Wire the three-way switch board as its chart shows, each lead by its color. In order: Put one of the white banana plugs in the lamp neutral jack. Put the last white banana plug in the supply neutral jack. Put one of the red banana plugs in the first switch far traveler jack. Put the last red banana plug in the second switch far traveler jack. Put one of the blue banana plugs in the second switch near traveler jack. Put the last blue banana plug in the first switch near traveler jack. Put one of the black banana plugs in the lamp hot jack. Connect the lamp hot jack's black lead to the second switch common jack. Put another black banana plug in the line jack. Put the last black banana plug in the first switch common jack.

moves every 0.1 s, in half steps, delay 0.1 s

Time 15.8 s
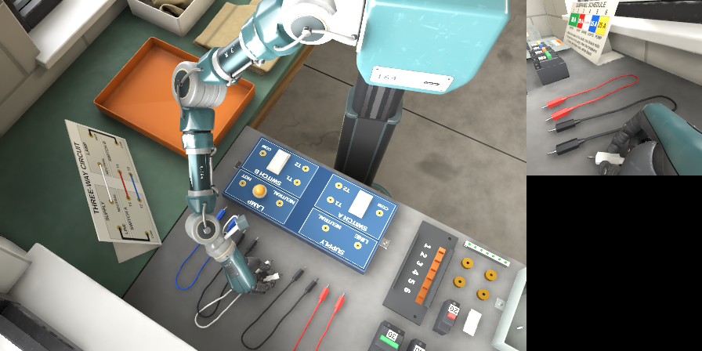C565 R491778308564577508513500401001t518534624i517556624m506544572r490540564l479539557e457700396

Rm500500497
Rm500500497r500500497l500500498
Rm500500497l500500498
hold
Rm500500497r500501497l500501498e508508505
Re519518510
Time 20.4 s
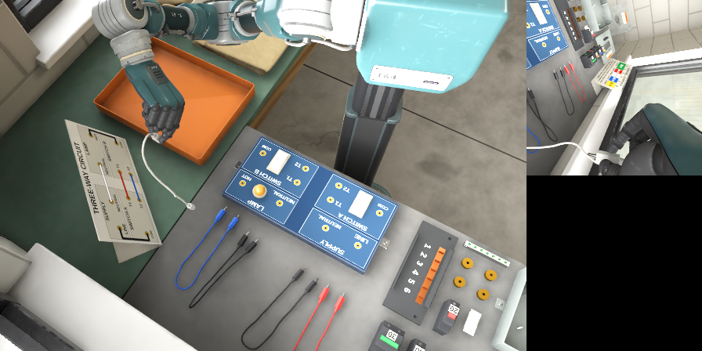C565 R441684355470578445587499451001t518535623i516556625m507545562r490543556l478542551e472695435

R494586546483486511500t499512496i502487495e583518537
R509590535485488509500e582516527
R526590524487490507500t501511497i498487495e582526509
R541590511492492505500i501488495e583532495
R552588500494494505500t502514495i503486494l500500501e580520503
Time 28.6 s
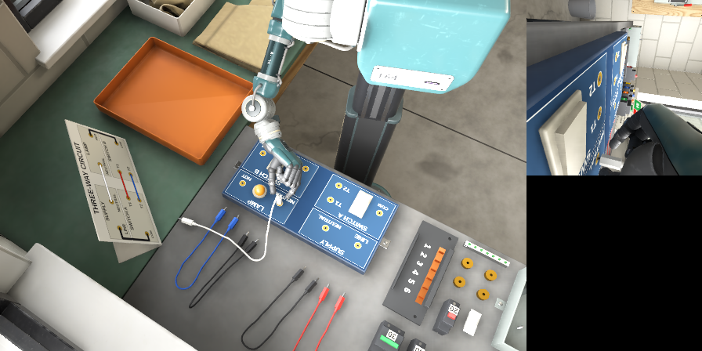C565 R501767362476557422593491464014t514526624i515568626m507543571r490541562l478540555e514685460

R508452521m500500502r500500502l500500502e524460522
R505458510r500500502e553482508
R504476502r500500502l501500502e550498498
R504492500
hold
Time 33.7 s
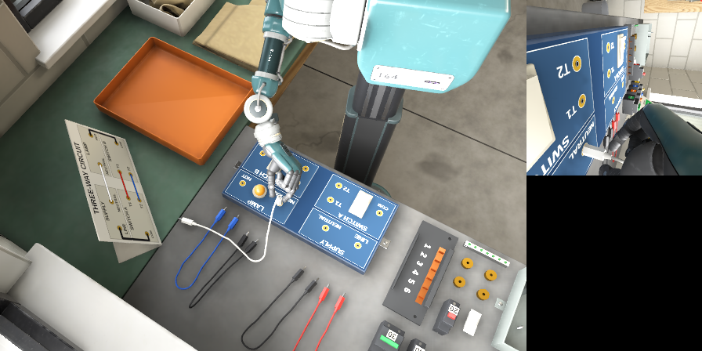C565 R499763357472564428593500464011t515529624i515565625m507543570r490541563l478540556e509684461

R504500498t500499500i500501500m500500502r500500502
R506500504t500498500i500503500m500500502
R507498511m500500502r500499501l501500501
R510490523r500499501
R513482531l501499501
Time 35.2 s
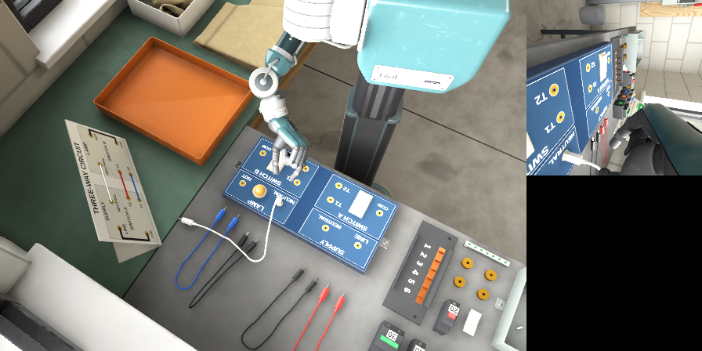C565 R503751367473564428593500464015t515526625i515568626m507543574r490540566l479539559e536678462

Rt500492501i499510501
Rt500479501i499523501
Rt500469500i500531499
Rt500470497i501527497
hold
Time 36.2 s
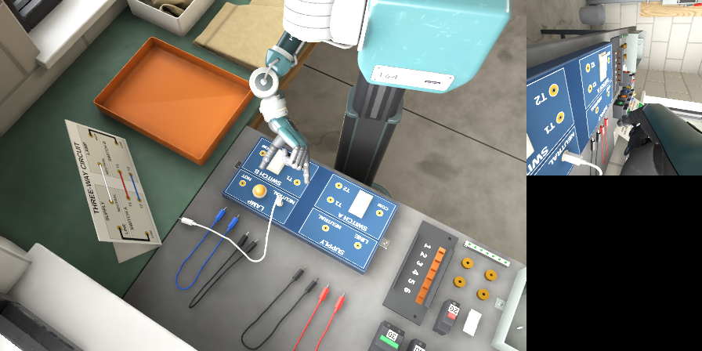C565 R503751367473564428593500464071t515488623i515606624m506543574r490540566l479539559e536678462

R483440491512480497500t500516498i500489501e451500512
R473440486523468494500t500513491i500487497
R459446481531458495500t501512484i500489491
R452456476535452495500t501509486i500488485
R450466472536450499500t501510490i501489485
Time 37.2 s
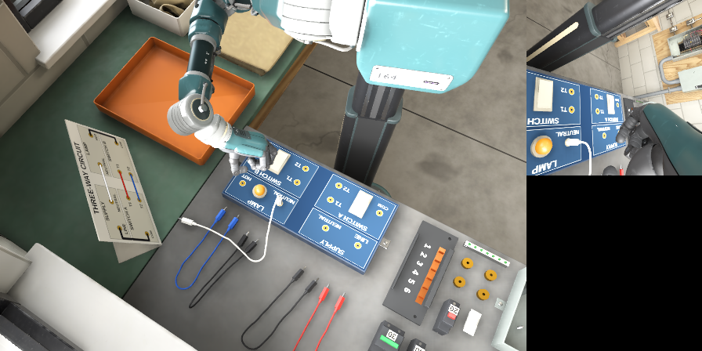C565 R483733358512593464595501532018t517524607i517570608m506543574r490540566l479539559e468680446

R450514470533450517500
R452518472529452518500t500501499i500498499
R456520476524456520500t500501500i500499500e439470389
R458524478522458522500t500504499i500496499e472508407
R460528479520458522500t500501500i500501500e493536419
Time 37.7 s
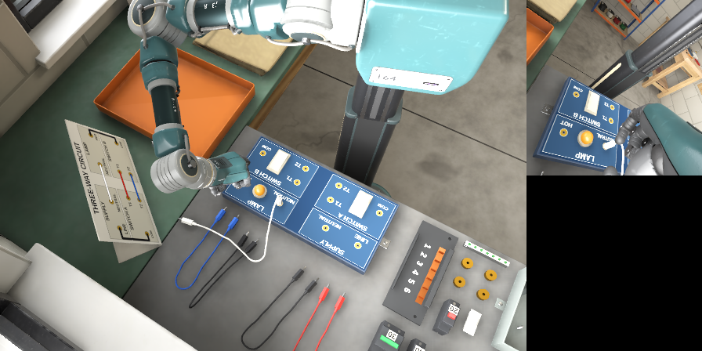C565 R470738353505600494573500568016t517524606i517568608m506543574r490540566l479539559e441669415

R456538476520454526500i500501500e501540418
R452548474518452530500e501530416
R448560472515450533500e503522418
R450570476513450533500e506520424
R451580480511454531500e511522435
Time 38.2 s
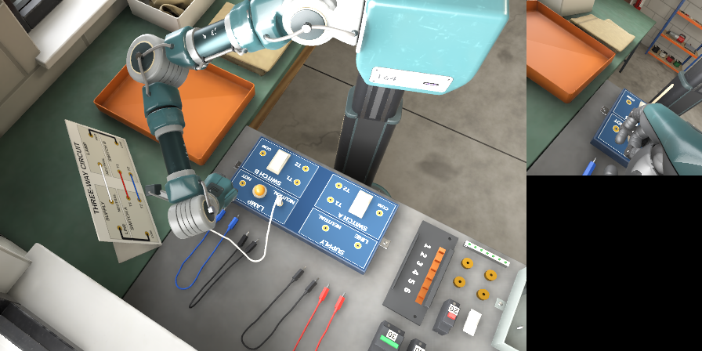C565 R456749347481598508540500592016t517525606i517568607m506543574r490540566l479539559e441678394

R459584485506464527500e518530451
R467580489501480516500
R478572496500492506500
R486558499
R494542501
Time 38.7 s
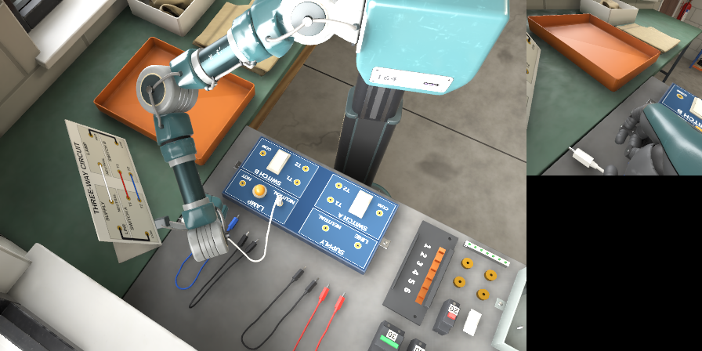C565 R445769344465593508520500598016t517525606i517568607m506543574r490540566l479539559e445685382

R500522500
hold
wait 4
R502498502
R504496504
hold
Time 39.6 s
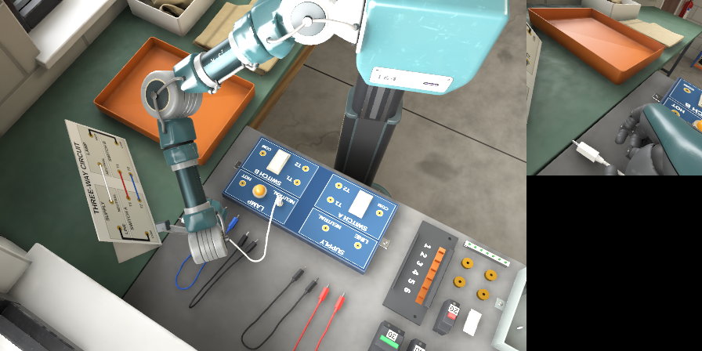C565 R444773344465593507520500598016t517525606i517568607m506543574r490540566l479539559e446687381

hold
hold
R488504505
R473510506
R467516507
R473520506
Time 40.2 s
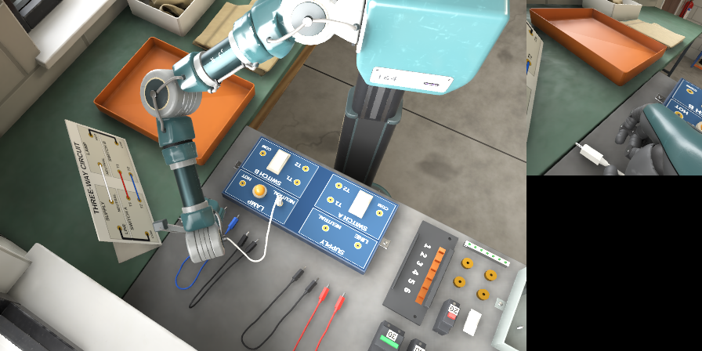C565 R442774345465593507520500598016t517525606i517568607m506543574r490540566l479539559e446687382

R486522505
R496524502
R502522500
R504518500t500503500i500498500
R502512502t500504499i500496499
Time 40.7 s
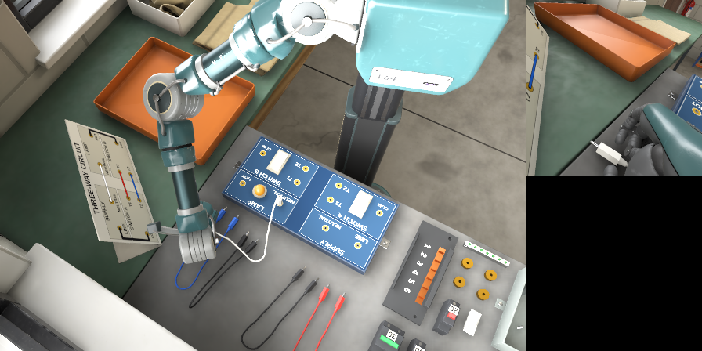C565 R438779346465593507520500598016t517525606i517568607m506543574r490540566l479539559e448689380

R502506504t500502500i500498500
Rt501504499i501496499m500500499r500500499
Rt501511497i502490496m500500497r500500497l500500498
Rt502517494i503485493
Rt501516493i502486493m500500497r500500497l501500497
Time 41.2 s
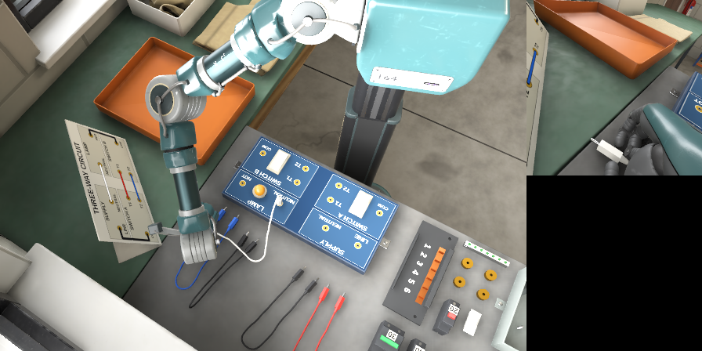C565 R438781346465593507520500598007t518531605i518562606m507543573r490540565l479539559e448689380

Rt501509496i501492497m500500497r500500497
Rt500504499i500496500m500500497l501501498
Rt500503499i500497500m500500497r500500497l500500498
Rm500500497l500500498
R502500500m500500497r500501497l500500498
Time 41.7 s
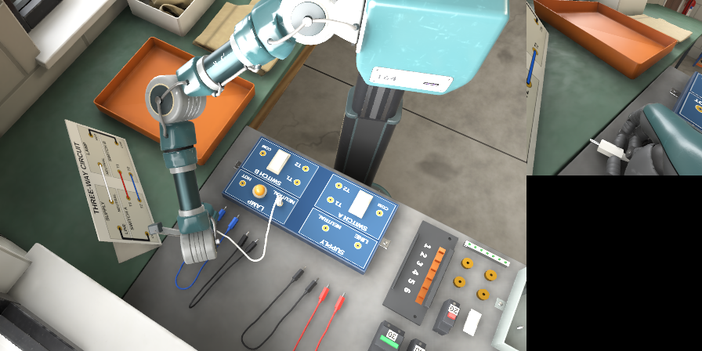C565 R438781346465593507520500598001t518535605i518559606m507543568r490540561l479540555e448689380

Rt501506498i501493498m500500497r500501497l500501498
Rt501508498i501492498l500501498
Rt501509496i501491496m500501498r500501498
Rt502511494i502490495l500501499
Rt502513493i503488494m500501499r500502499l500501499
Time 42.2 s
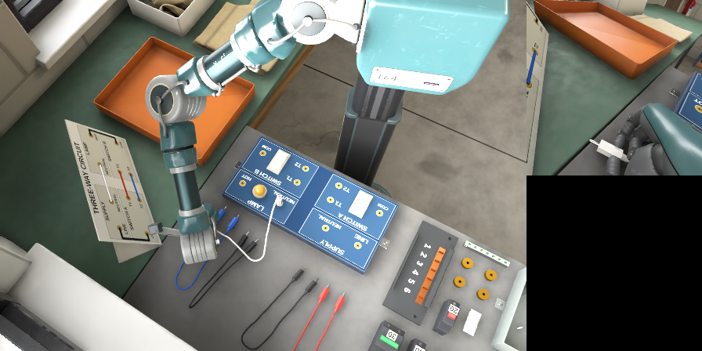C565 R438781346465593507520500598001t518535605i518558606m507544564r490541557l478541552e448689380

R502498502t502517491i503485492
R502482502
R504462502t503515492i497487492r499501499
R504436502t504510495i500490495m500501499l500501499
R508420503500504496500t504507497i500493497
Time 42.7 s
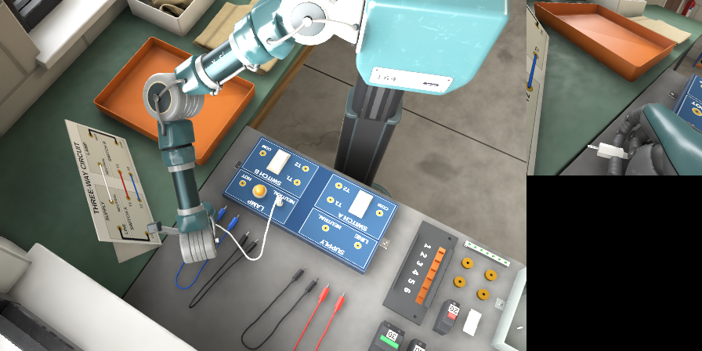C565 R438778346465593507520500598000t516536605i520558606m507545563r490543556l478542551e447688381

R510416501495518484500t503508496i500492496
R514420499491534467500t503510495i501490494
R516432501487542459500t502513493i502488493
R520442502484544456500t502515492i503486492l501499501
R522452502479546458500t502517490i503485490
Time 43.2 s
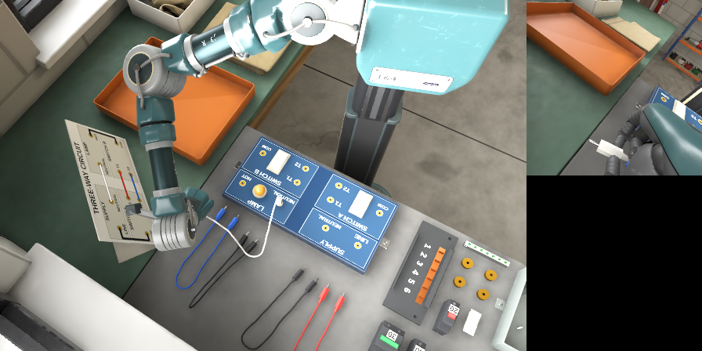C565 R441759346484598506538500593001t518536605i518558607m507546562r489543555l478543550e439675388

R524458502475546460500t503518489i504483489
R528462502471546461500
R528464504469546463500t503519489i503481488
R530466504467546465500i504482488
R530468504463546467500
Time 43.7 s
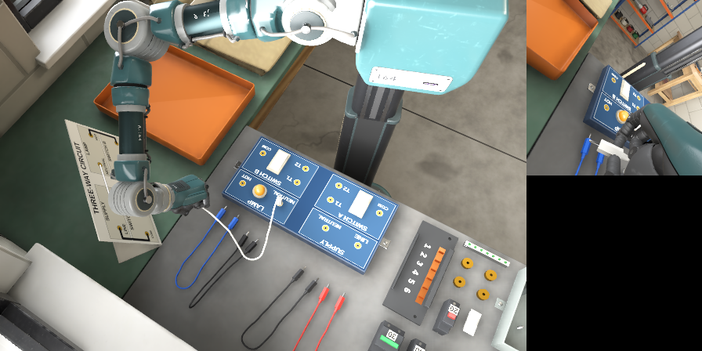C565 R449748345515598484571500571000t518537605i519558607m507546562r489543555l478542551e434659400

R532468503460546471500
R532470503460548475500
R534472503458548478500
R532474505457548484500
R534474505455548488500
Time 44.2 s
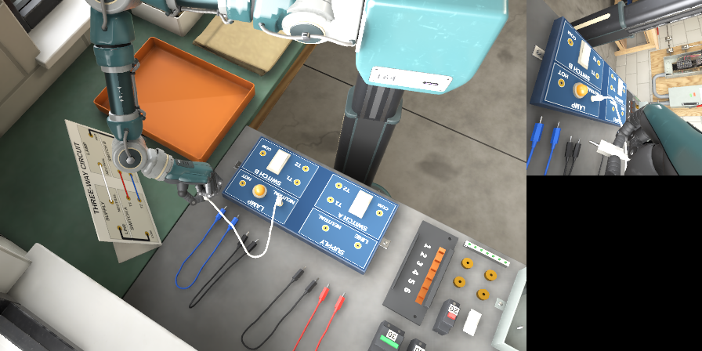C565 R457740344523580445592499538000t518537605i519558607m507546562r489543555l478542551e433632402

R540476503455546490500
R548478500454546494500
R554482496454546498500t503517490i503483489
R571486492458542501500t503515492i503485491
R587490487464536503500t503513494i503486492
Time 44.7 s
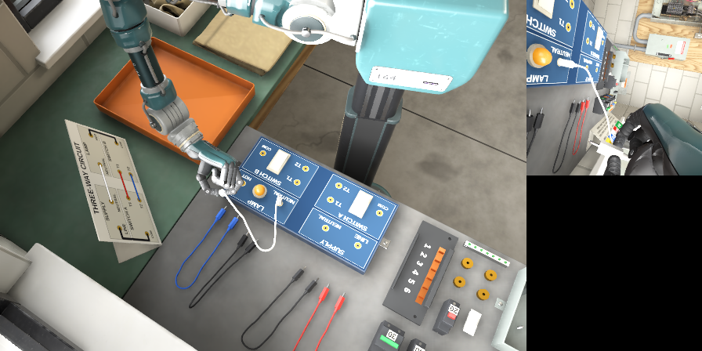C565 R467733342499551414600500499000t518537605i519558607m507546562r489543555l478542551e434629406

R604494485478522504500t502509497i501490495l500501499
R614500481492512503500t502508497i502491495
R620506480498512502500
R622510480498520500500l501499500
R618518484498538500500
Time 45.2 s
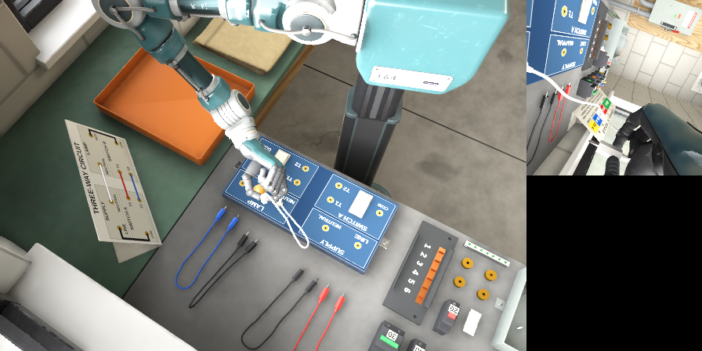C565 R492732338480536409598500479001t518535606i519558607m507546562r489543555l478543550e433647406

R611526487500554500500e560686497
R601540494502562500500t502512494i502489494e592698500
R589548497502562500500t502514493i502488493
R574558500502560500500
R562564499502554500500i501487492
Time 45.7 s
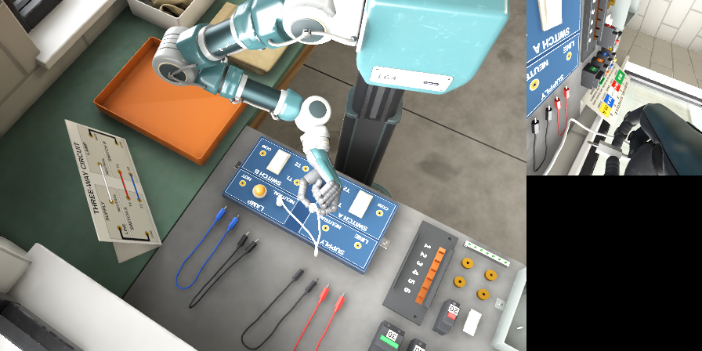C565 R517740336443535426579499439001t518536606i521558607m507546562r489543555l478542550e452692406

R544568500502542500500t503515491i501485490
R528566498502528498500t503517490i502484489
R514554499500514498500t503519488i504483488
R508542499t503518489i504483489
R504524500t502514493i503487492l500501500
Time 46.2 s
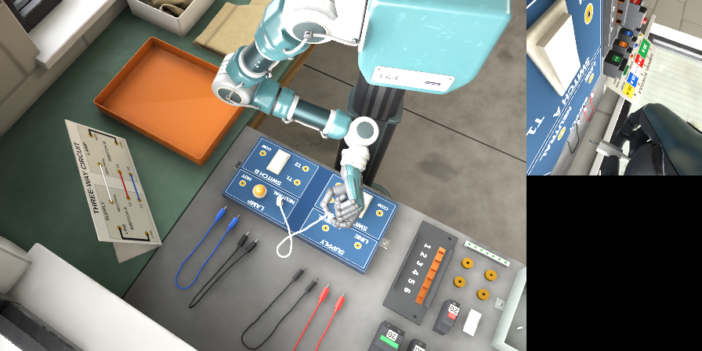C565 R526756337422536448556500417000t518536606i519557607m507546562r489543555l478542550e477712408

Rt501509496i502491495m500500499r500501499
Rt501508496r500501500
Rt501509496m500499500
hold
hold
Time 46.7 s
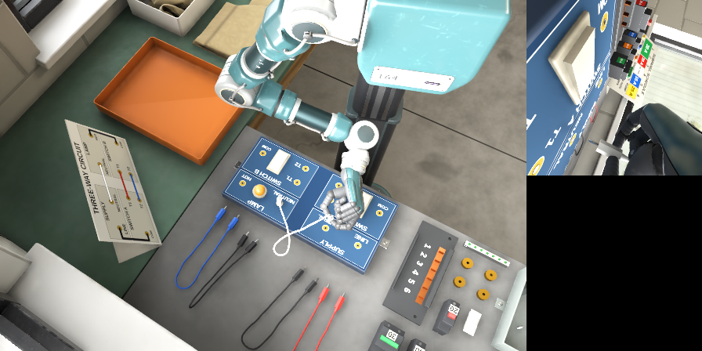C565 R526759337422536448556500417001t519536606i519558607m507545561r490544555l478543550e478713407

hold
R502500498
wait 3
R496504496500500504500
R492508495500500506500
R491512493497500508500
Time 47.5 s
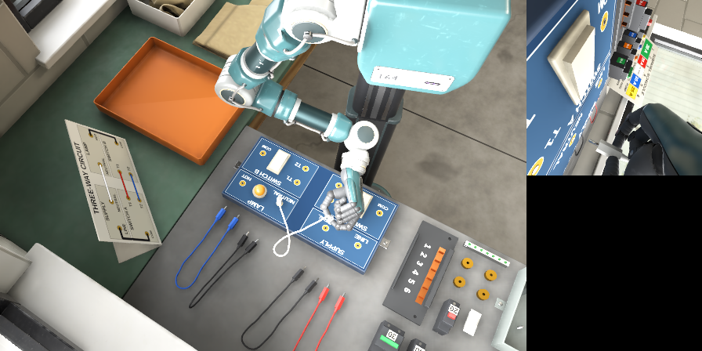C565 R526759337422535448556500417001t518535606i519558607m507545562r490544555l478543550e478713407

R490512495497500508500
R494514496
R500514498
hold
R502504500
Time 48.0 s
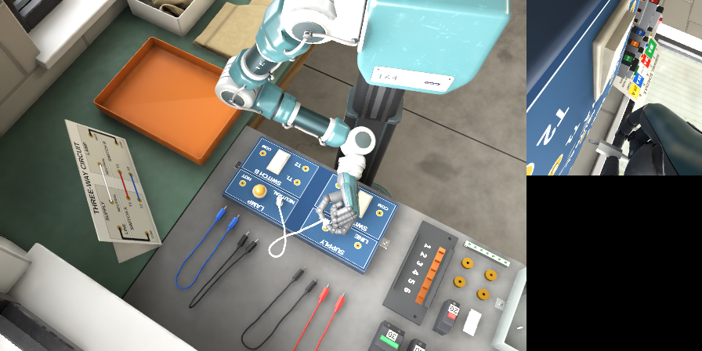C565 R524762336421531448556502417001t518535606i519558607m507545562r490544555l478543550e478713406

hold
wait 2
R504500500
R504502502
R504506502e501502492
R504510500
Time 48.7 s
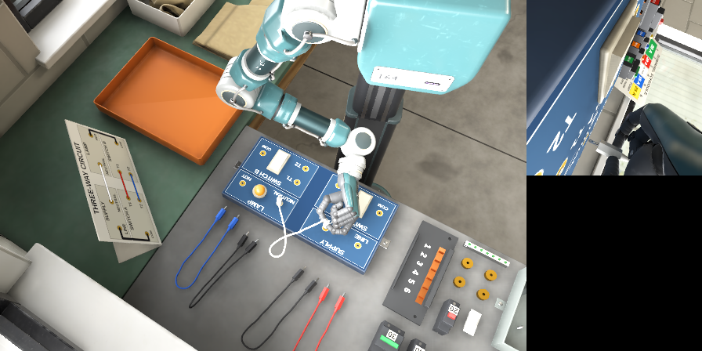C565 R524763336421531448556502417001t518535606i519558607m507545562r490544555l478543550e478713406

R502510498
R502510500
R502510502
R504512502
R502514502t502512494i501489494m500500501r500499500l501499501
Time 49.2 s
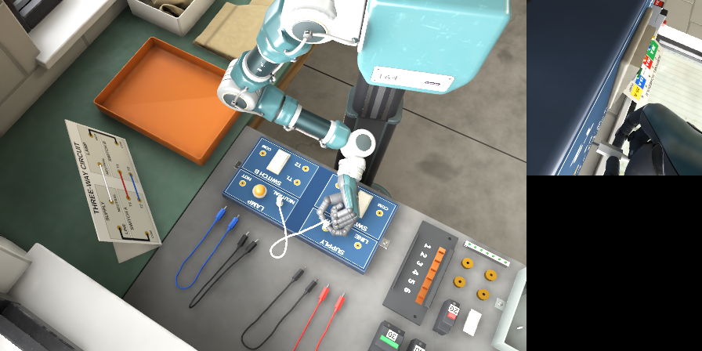C565 R524765336421531447556501417001t518536606i519558607m507545562r490544555l478543550e479714405

R502514502t503514493i502488493
R500516502t503516491i503486491
R500518502t504518490i504484490
R500518502t504519489i504483489
R502518502t504520488i504482488
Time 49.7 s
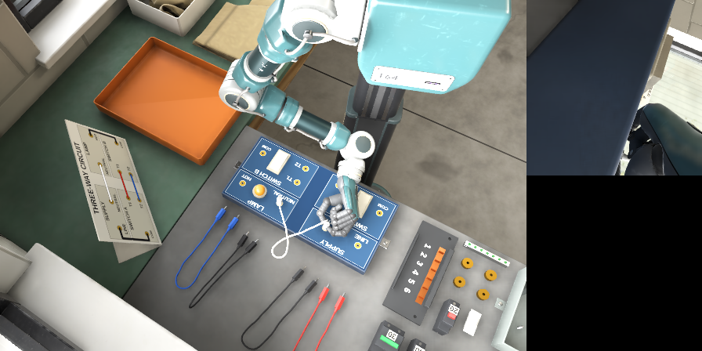C565 R524768336421531447556501417000t517536605i519558607m507545563r490543556l478542551e480714405

R502516502
Rt504519488i504482489
hold
hold
R502504500
R502498500
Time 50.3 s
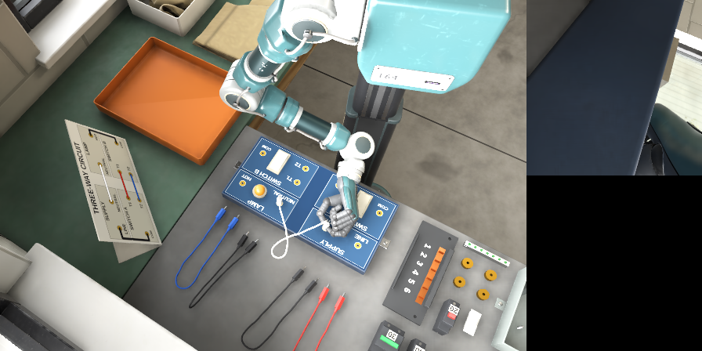C565 R524769336421531447555500417000t514537605i518558607m507545563r490543556l478542551e480715405

R502496500
R502496500t503515492i503486492
Rt500505498i501495498
Rt499500500i500500501
Rt499499500i500501500
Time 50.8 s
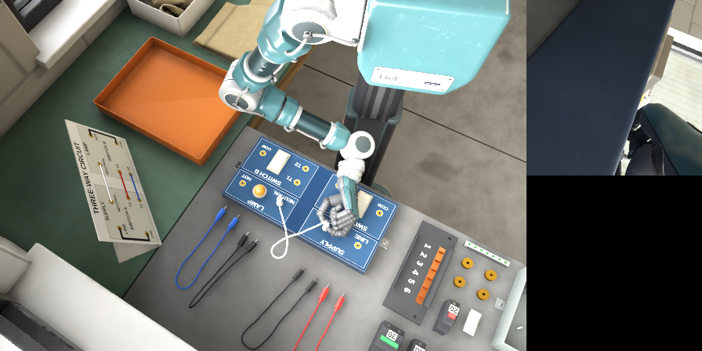C565 R524768336421531447556502417001t516536606i518559608m507545563r490543556l478542551e480714405

Rt499498499i500501499
Ri500502499
Rt500495500i500505499m500500502r500499501l500499501
Rt501494502i499505500m500499506r500499502l500499504
Rt502496501r500498506l500499503
Rm500500506r500499504l501498506
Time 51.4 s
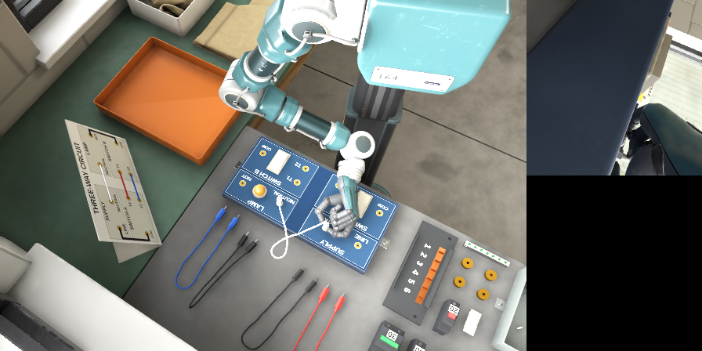C565 R524768336421531448556502417010t516529606i518565607m507544566r490542557l478541553e480714405

R504500500t501497500i500503501m500500506r500497504l501500503
R508498505r500498503l500500503
R515496509t500497500r500499503l500500502
R525488514502500498500m500500501
R531480519504500494500
